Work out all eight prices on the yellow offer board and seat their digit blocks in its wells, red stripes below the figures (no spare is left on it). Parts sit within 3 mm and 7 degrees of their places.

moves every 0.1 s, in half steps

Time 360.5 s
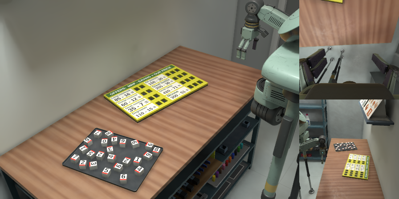C534 R613691626500600500568500573120e679667571

B548518512
B540515510
B530511507
B519507504
B509503502
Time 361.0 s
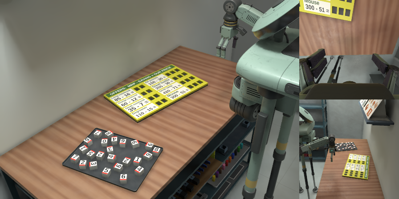C534 R593691631500600500566500575120e657667579

hold
hold
hold
hold
hold
hold
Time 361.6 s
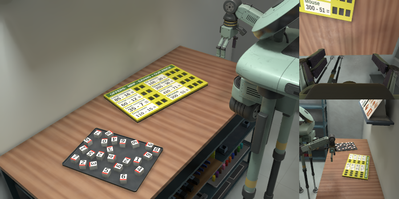C534 R593691631500600500566500575120e657667579

R492504490500496500500e501486490
R480508477500490500500e504474482
R461516455500482500500e502482487
R446524436500476500460
R429532418500468500460e495510512
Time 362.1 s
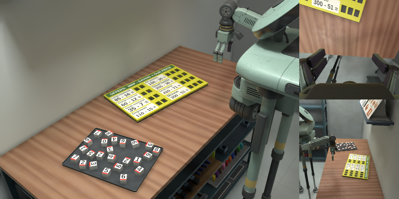C534 R585694623500600500557500582120e657664577

R423534410500464500460e487508518
R417536404498462501460e479506528
R416538402498462501460e469504535
R416538402498462501460e459500541
R415538401498462501460e448496547
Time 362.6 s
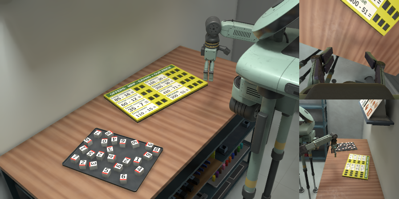C534 R564704598501600501527499596085e651664585

R415536401498462501460e435492552
R417536404498462501464e423488554
R413538402498460501500e405482555
R414536403498460501500e386500563
R416536402498462501500e368516567
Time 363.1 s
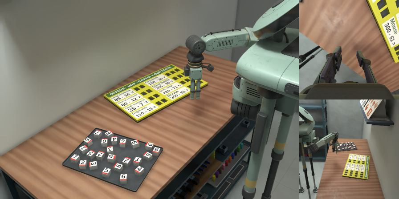C534 R542714572501600501492499600040e628661599

R415538401499462503500e355508553
R416538402499462503500e345520542
R417536404498462501500e336526529
R413536402498462501500e334516510
R412536403499462503500e339500486
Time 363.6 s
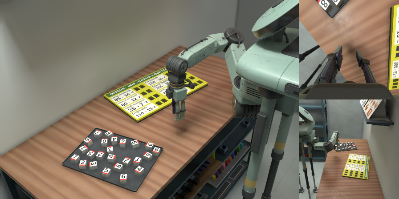C534 R523723549501600500461500592039e586664608

R413532402499460503500e349500471
R414526403498460501500e353504458
R414518403498462501500e363506448
R415514405499464503500e376508441
R425520414499466503500e394514440
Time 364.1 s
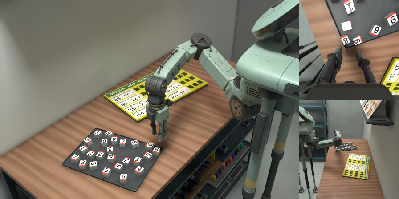C534 R499730521501600500430501571040e548665597

R432528423499470503500e409520443
R451534449499480503500e439522461
R468536467499488503500e461522476
R483526486499494503500e483514489
hold
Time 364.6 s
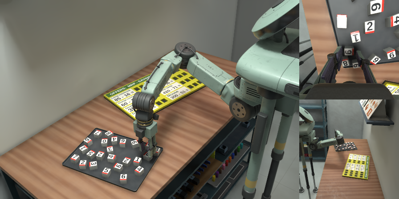C534 R488738508500600500418500558040e532670587

R498500501
hold
hold
R502502503
R505506504
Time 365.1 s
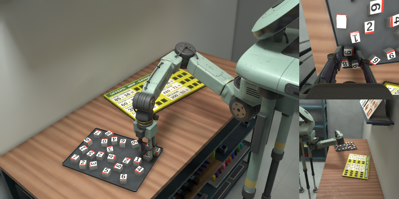C534 R488739509500600500418500558040e533670587

R505512504
R504518503
R502524503
R501526502
R500520500
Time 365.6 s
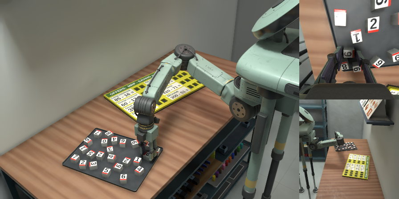C534 R489744509500600500418500558040e533673588

R499512498500500500486
R500506500
hold
hold
hold
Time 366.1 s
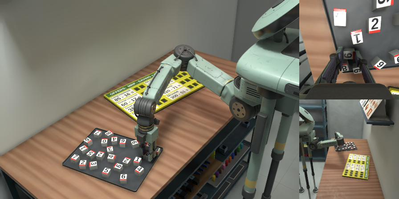C534 R489745509500600500418500558031e532674588

hold
R500496500500500500493
R500480500500500500504
R499460503e509476500
R498442513500510500500e518466504
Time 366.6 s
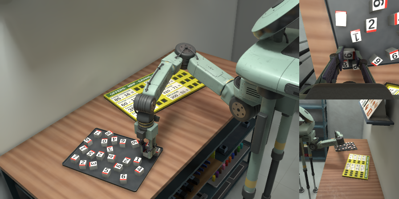C534 R488739510499600500419500558031e533672588

R498434529500522500500e529464511
R494444556499542498500e545474528
R491458583499560498500e550504541
R487474605500576500500e560512547
R486484622502588499500e571500545
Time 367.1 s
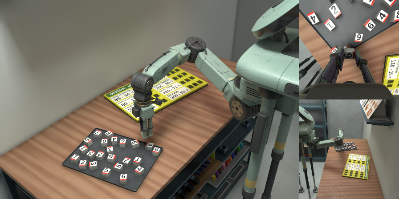C534 R486728530500600499458500591031e545668596

R487492626502592499500e573488537
R486498624502594499500e567486529
R486502627500596500500e563486522
R484502628500594500500e552506524
R486500627503592501500e540522523
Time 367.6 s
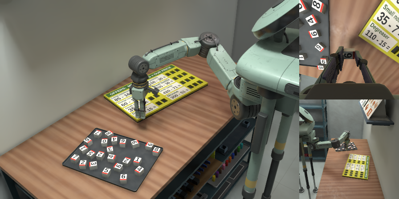C534 R482727563500600499541501591031e562667604

R486500627502594499500e535514517
R486500624502592499500e530498509
R486500624503592501500e523492504
R486500627503592501500e514492501
R484500628501594502500e504496500
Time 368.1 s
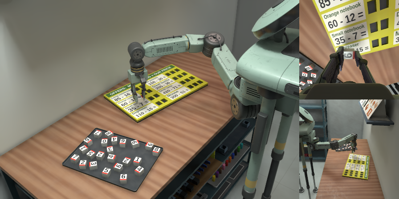C534 R479727597500600499596500529031e569668606

R485500625500594500500e495500498
R486502624502592499500e485504497
R486506627503594501500e475508496
R486512622503592501500e465516494
R485522613503584501500e459524493
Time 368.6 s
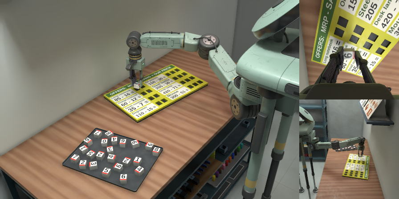C534 R476729630500600499585499447031e564670606

R487532596503572501500e459528493
R489542568503550501500
R494544542503532501500
R494532517502514499500
hold
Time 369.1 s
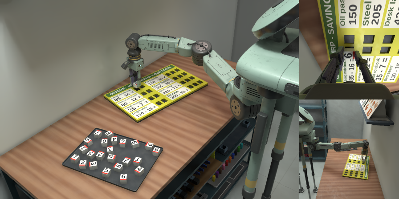C534 R474737643500600500562500422031e556677605

hold
hold
hold
R500504500
R500508500
R500512500501500502500
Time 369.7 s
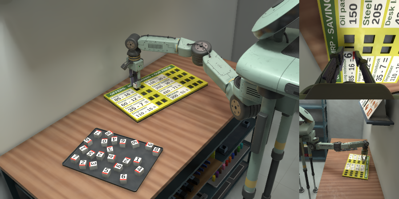C534 R474738643500600500563500422031e556678605

R500512500
R502512499
R499512498
R499512498
R500512500
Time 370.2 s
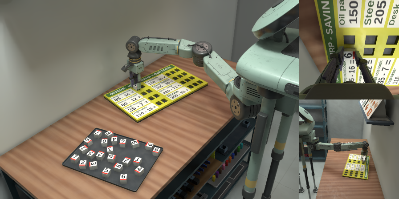C534 R474741642500600500563500422031e557679605

R500512500
R500512500
hold
hold
hold
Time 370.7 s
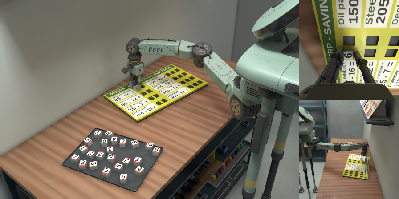C534 R474744642500600500563500422031e557680606

R500500500500500500510
R500500500500500500509
hold
hold
R500492500
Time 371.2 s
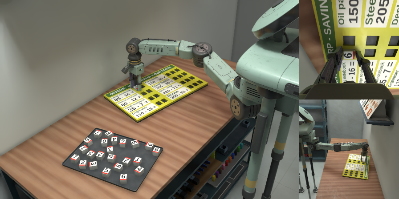C534 R474744642500600500563500422040e557680606

R500476500
R496458493e496476493
R489444481500498500500e490468490
R478446457e489468488
R466456430500496500500e486472487
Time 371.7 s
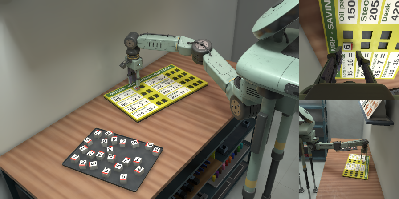C534 R472733638499600500563501423040e556674604

R454472404e475476484
R441482386500494500500e468482479
R435492374500494500500e458488473
R436498373500494500500e451492470
R436500373497494499500e446494464
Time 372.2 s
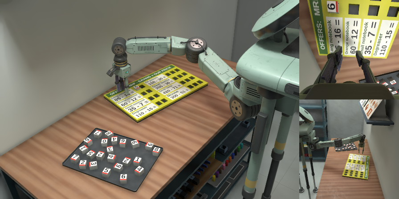C534 R457729609500600501567501426040e547670598

R438500376497494499500e441498460
R438500376498494501500e436500455
R437500375500494500500e437504448
R436500373500496500500e431504438
R436500373500496500500e432506430
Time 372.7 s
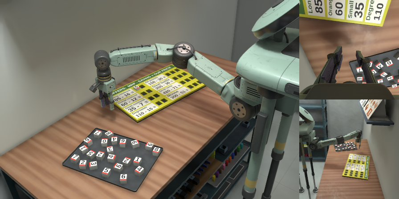C534 R442728579500600500571500429040e530670584

R435502374498494501500e432510423
R436508376499494503500e431516417
R440518380501494502500e438522413
R447528392500494500500e445530414
R458538416e458532427
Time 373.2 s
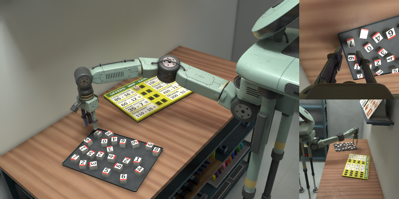C534 R424732544501600500574500433040e513675562

R470546446e476528452
R484538472501498502500
R494518490
hold
hold
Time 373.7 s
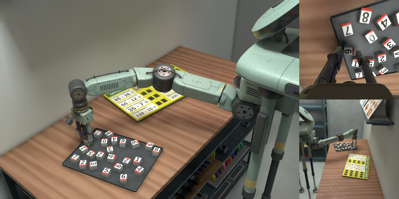C534 R420739536500600500575500434040e508679555

hold
hold
R501510502
R501520502
R500526500
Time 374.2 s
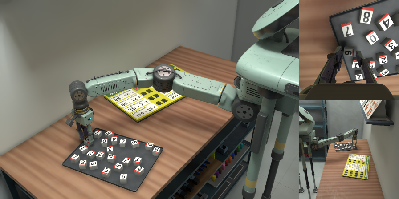C534 R420742536500600500575500434040e509680555

R498524501
R500518500
R500510500500500500485
R500504500
hold
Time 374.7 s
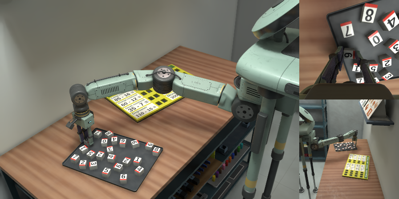C534 R420745536500600500575500434031e508682556

hold
hold
hold
R500496500500500500493
R500480500500500500504
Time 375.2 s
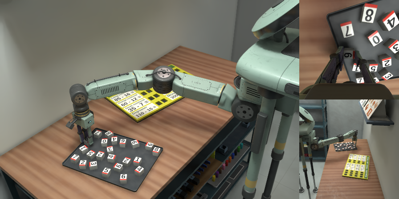C534 R420744536500600500575500434031e508682556

R501460502
R507442512
R516434528500502500500
R528442555e531460547
R544456579500504500500e543462570
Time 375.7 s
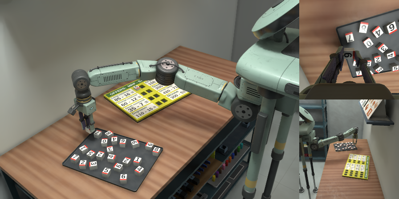C534 R425730544499600501575501433031e512675561

R554472601499506498500e555472584
R560484613499506498500e565478588
R564494620499504498500e571484587
R564498615499504498500e569488576
R564500620499506498500e570492569
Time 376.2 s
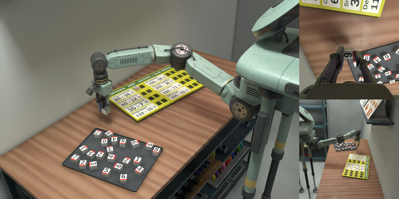C534 R441727574500600500571500430031e529669583

R563500618500506500500e569496562
R565500622e568498556
R566500619500504500500e566496548
R565500617499506498500e559500540
R563500618501506497500e553506534
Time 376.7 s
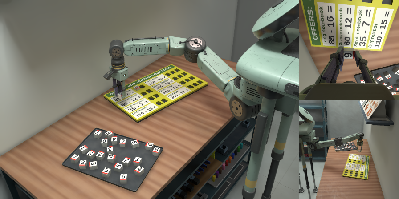C534 R458727605500600499568500427031e547668597

R565500622502506499500e550506532
R563502618500504500500e549506526
R563506618500506500500e542510522
R561512615e536514519
R558522605502504499500e529522518
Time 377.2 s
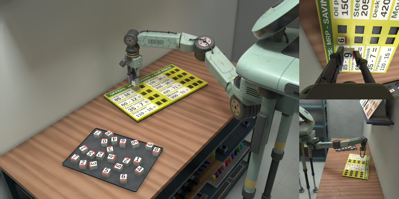C534 R473728633500600499565500424031e558671604

R550532591502504499500e519524514
R533542564e512524509
R521544541502502499500
R509528516
hold
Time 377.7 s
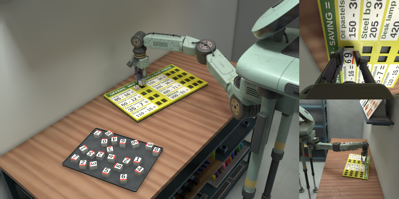C534 R481738648500600500563500422031e561677607

R500498500
hold
hold
R499506498
R497510499
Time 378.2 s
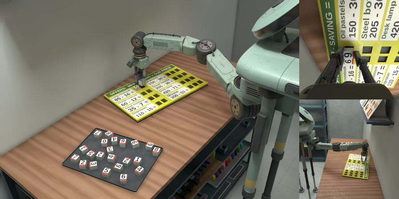C534 R481738648500600500563500422031e561677607

R498512501
R500512500
R500512500
R500512500
R500512500
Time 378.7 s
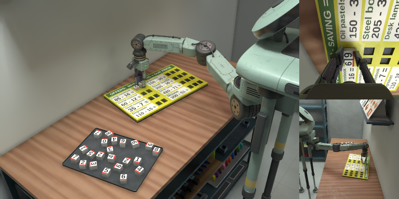C534 R481741648500600500563500422031e561679607

R500512500
R500512500
R500510500
R500506500
hold
hold
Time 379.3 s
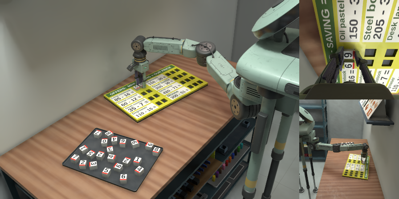C534 R481743648500600500563500422031e561680607

R500502500501500502510
R500502500501500502509
hold
R500500500
hold
hold
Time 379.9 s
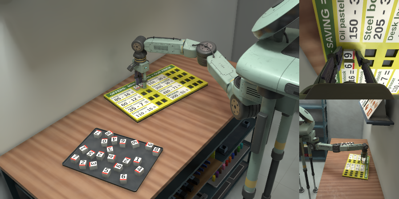C534 R481744648500600501563501422040e562680608

R500490500
R500476500
R500458491500498500500
R499446478499494498500e502464492
R499446453499486498500
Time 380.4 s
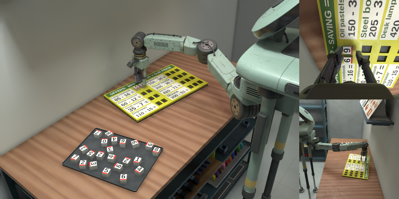C534 R481736646500600500564500424040e563675607

R499458425500476500500
R499472395498466501500
R499482375498460501500
R500490363499456498500e524474498
R500496360499454498500e513476495
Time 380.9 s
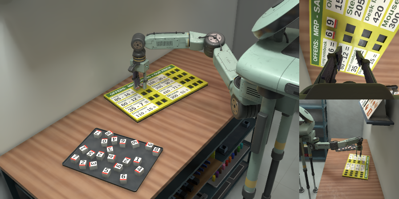C534 R481729623499600501582501443040e571667607

R498500360497454499500e503502501
R499500361497456499500e491520505
R499500361497456499500e482516501
R499500361498456501500e470500491
R499502361500454500500e461498487
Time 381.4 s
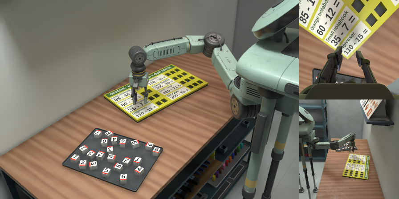C534 R481728586500600500598500480040e568668606

R498500360499454498500e452496483
R498500360497454499500e444496478
R498500364497456499500
R500500363497456499500
R498500360500456500500
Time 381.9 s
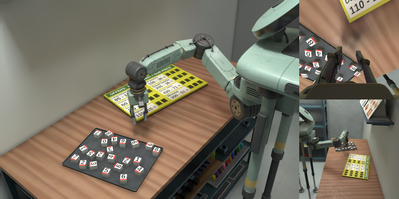C534 R480728547500600500597500525040e553667600

R498500360500456500500e420496451
R499500366498456501500e422498445
R500504363497456499500e419500437
R499510361497454499500e416506427
R498518368500458500500
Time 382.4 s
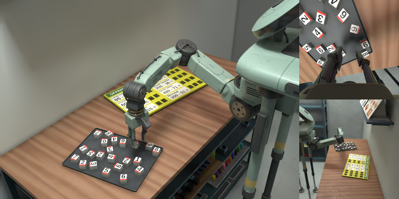C534 R480729510500600500579500562040e531667584

R500526384500462500500
R501536410498470501500
R499546441498480501500
R499538469498490501500
R499520487
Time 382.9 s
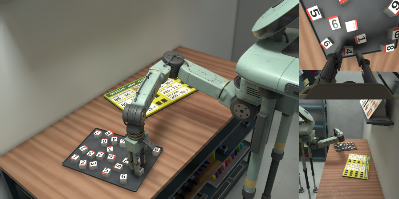C534 R480739489500600501562499579040e518673570

hold
hold
hold
R498510501e500500500
R498520501e500502500
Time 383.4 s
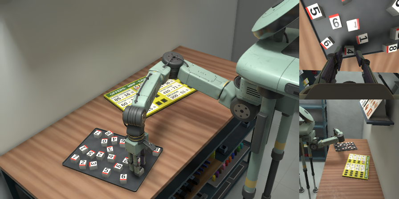C534 R480739488500600500562500579040e518673570

R500526500
R500524500
R500518500
R500510500500500500485
R500504500
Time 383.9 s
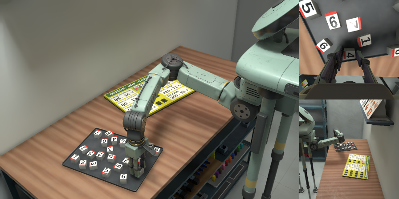C534 R480745489500600500562500579039e517675570

hold
hold
hold
hold
R500498500500500500493
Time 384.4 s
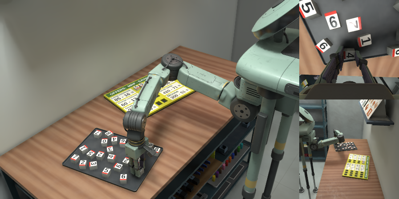C534 R480745489500600500562500579031e517675570

R500480500500500500504
R499460503
R502442515500496500500
R501434531500492500500e523470521
R502442561500484500500e538472540
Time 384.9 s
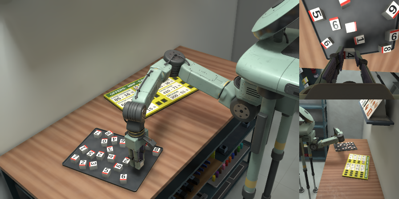C534 R480734492500600500559500580031e520671573

R503456588500476500500
R503474613502470499500
R503484629502466499500
R505494637502462499500e578520578
R505498637502462499500e581520572
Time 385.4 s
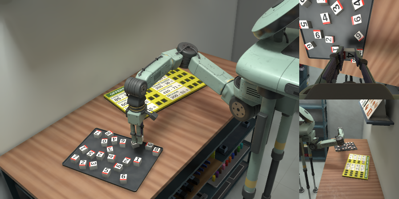C534 R481727521499600500535501594031e537672592

R504500635502462499500e578522562
R502502636502464499500e575522552
R502502632502464499500e570522544
R505500632502464499500e566522537
R504500635500462500500e563520531
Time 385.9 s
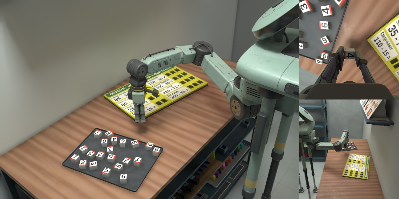C534 R482727556500600500503500600031e557678605

R503500633500462500500e557518525
R503500633503462501500e550518520
R504500635503464501500e543514515
R503500633502464499500e534512511
R502502632502462499500e524508507
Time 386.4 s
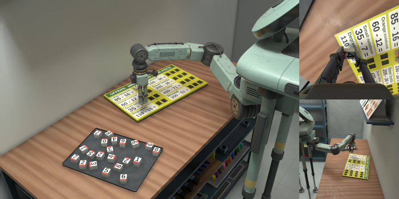C534 R483727592500600499470501595031e569683610

R502506636503462501500e519508505
R504512631501464502500e509510504
R503522622501466502500e502514503
R501532600503472501500e498514501
R500540573503480501500
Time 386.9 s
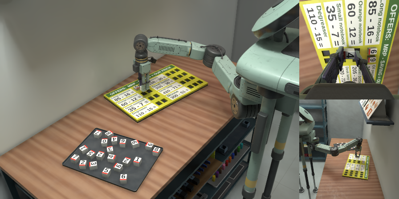C534 R484731624500600499442501582031e572686611

R499544544503486501500
R497530520
R498510505
R499500498
hold
